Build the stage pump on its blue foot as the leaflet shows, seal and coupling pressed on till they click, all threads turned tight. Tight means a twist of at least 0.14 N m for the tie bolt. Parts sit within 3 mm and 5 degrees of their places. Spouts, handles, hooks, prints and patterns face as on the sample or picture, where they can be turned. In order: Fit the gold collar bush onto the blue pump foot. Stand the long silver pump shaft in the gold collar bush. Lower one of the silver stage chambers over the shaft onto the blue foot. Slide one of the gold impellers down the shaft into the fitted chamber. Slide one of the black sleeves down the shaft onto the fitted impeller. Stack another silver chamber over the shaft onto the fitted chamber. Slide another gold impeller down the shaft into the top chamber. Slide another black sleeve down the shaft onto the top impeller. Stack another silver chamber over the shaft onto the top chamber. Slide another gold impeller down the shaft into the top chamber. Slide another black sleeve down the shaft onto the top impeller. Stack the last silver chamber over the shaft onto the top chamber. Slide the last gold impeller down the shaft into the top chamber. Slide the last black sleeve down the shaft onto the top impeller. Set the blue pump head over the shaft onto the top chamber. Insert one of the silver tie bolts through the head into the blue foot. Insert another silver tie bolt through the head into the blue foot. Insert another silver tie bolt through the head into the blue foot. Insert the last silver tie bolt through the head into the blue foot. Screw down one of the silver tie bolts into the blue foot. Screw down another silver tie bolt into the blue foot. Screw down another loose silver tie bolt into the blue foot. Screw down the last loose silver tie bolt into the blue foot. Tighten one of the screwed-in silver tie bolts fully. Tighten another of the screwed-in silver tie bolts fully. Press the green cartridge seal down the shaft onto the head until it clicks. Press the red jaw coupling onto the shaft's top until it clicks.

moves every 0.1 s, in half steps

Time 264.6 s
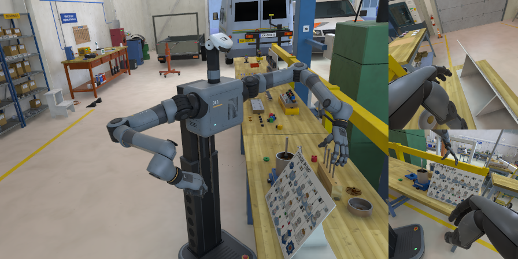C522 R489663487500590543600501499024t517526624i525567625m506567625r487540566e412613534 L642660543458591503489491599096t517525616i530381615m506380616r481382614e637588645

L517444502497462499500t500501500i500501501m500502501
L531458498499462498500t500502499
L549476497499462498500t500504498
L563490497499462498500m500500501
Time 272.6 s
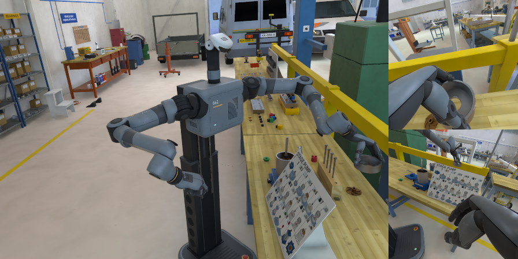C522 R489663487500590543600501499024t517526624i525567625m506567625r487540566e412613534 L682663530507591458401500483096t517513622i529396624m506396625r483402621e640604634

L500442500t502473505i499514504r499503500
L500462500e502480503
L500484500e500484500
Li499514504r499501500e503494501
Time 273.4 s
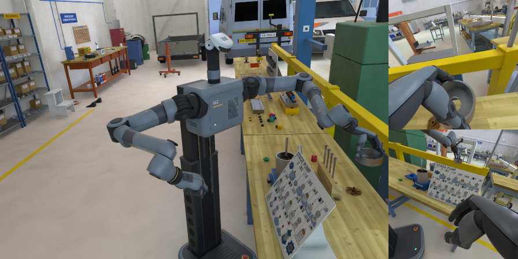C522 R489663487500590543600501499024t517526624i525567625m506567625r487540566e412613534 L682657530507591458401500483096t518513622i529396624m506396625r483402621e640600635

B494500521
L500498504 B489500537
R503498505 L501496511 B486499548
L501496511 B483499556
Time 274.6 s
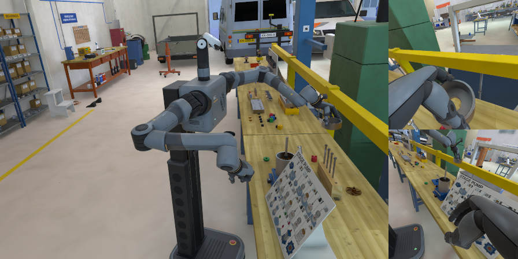C522 R534663504480590538589501546024t517526624i525567625m506567625r487540566e443612509 L684657632527590466421500439096t517512622i529396624m506396625r483401621e599600704

Li500514504r499503501 B497500512
R498502496 L500498492i500514504r499503501
Li500513503r499503500
Lt502474505i500513504r499502500
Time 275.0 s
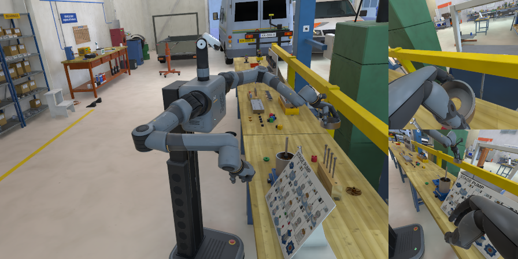C522 R534663504480590538589501546024t517526624i525567625m506567625r487540566e444613509 L684657632527590466421500438096t517512622i529396624m506396625r483402622e597600705

Li500513503r499502500
R498498502 Li500514504r499503501
Li500513504r499503501
Li500513503r499503500
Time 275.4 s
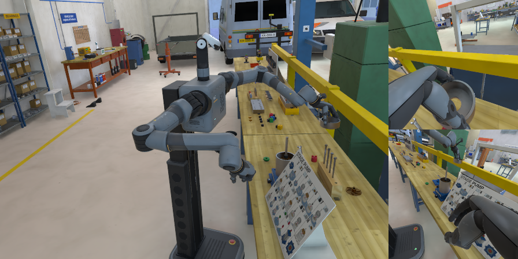C522 R535663504480590538589501546024t517526624i525567625m506567625r487540566e444613509 L684657633527590467422500438096t517513622i529396624m506396625r483402622e597600706

Li500513503r499502500
Li500513504r499502500
Lt502474505i500513503r499503500
L500494500500504500500i500513503r499503500
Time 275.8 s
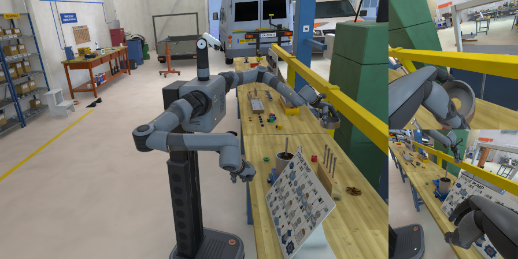C522 R535663504480590538588501547024t517526624i525567625m506567625r487540566e445613509 L684657634527590467421500438096t517513622i529396624m506396625r483402621e596600706

L500488496500508500500i500513503r499503501
L496482492500514500500i500513503r499502501
L490480486500522500500i500513503r499503501
L482480482500532500500i500513503r499502500
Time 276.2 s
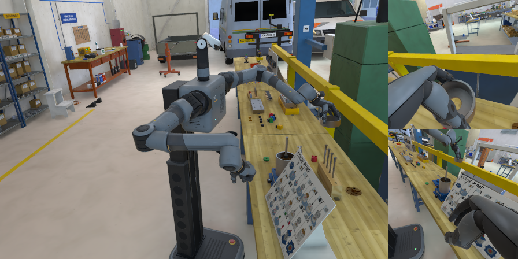C522 R535663504480590538588501547024t517526624i525567625m506567625r487540566e445613509 L682653631522590463414501449096t518512622i529396624m506396625r483402622e595598708

L472484482500536500500t501475505i500513503r499502500
L460490481500538500500i500513503r499502500
L454494481500536500500t500475505i500513503r499503500
L454496481500536500500i501512503r499503500
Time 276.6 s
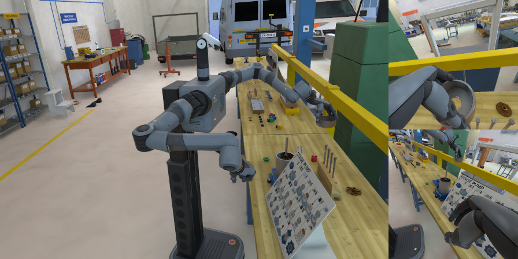C522 R535663504480590538588501547024t517526624i525567625m506567625r487540566e445613509 L674651627512591459403501475096t517513622i529397624m506396625r483402621e591595713

L454498479500538500500i501512503r499503500
L454498479500538502500i501512503r499503501
L452498479500538502500i501513503r499503501
L454496479498538500500i501513503r499504501
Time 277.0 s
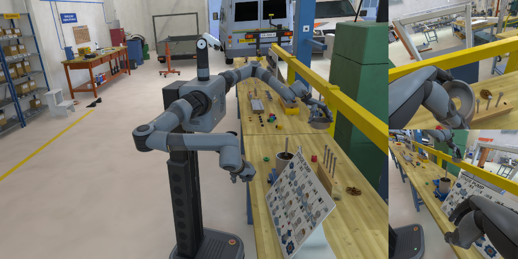C522 R535663504480590538588501547024t517526624i525567625m506567625r487540566e445613509 L663651622499591458400500503096t517513622i529396624m506396625r483402621e588593716

L454498479498538500500i501513503r499503500
L454498481500538500500i501512503r499502500e490480506
L452498479500536500500i501512503r499502500
L452496477500536500500i501512503r499503501
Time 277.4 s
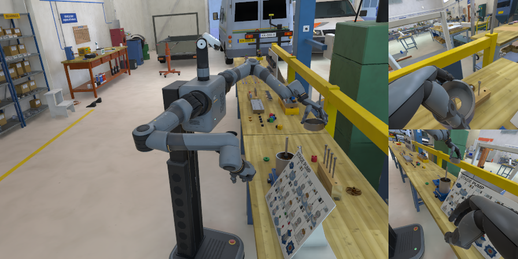C522 R535663504480590538588501547024t517526624i525567625m506567625r487540566e445613509 L652651617488591459405501530096t517513622i529396624m506396625r483402621e585590718

L454498477500538500500i501513503r499504501
L454496479500538500500i501513503m499512501r499503501
L454496479500538500500i501513503r498502500
L454494477500538500500i501512503r498502500
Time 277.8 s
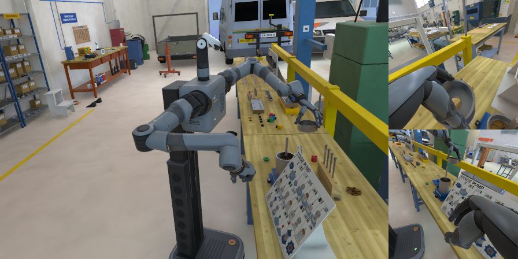C522 R535663504480590538588501547024t517526624i525567625m506567625r487540566e445613509 L642651613477591464417501556096t517513622i529396624m506396625r483402621e585588718

L452496477502538500500t501475505i501512503r498502500
L452494477502538500500i501512503r498503501
L452492477500538502500i501512503r498503501
L454492477500538502500i501513503r498503501
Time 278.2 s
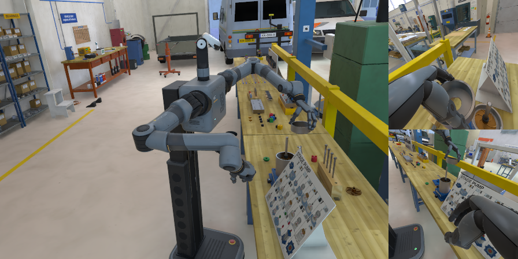C522 R535663504480590538588501547024t517526624i525567625m506567625r487540566e445613509 L631650608468591473436500577096t517512622i529396624m506396625r483401622e587587716

L454492477500538500500i501513504r498502500
L454492477500538500500i501513503r498502500
L452492477500538500500i501513503r498502500
L452492477500536500500i501513503r498503500
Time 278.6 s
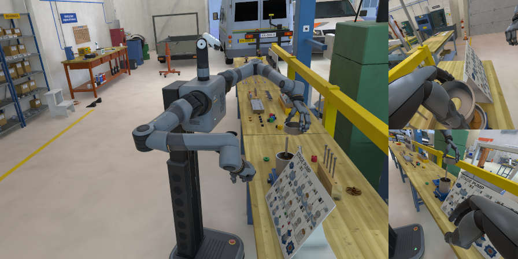C522 R535663504480590538588501547024t517526624i525567625m506567625r487540566e445613509 L621648603462591483460500592096t517512622i529396624m506396625r483401621e590589713

L454494479500536500500i501512503r498503501e518504480
L460500481500532500500i501512503r498503501e520504476
L468506483500526500500i501512503r498503501
L478512488500516500500i501513503r498502500
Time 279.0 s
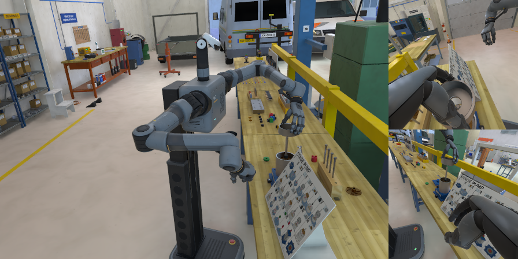C522 R535663504480590538589501547024t517526624i525567625m506567625r487540566e445613509 L613649599459591492481500598096t517512622i529396624m506396625r483401622e594591708

L488512496500508500500i501513503r498502500
L496508500500504500500i501513503r498502500
Li501512503m499512501r498503500
Li501512503m499512501r498503500
Lt501476504i501512503m499512501r498503501
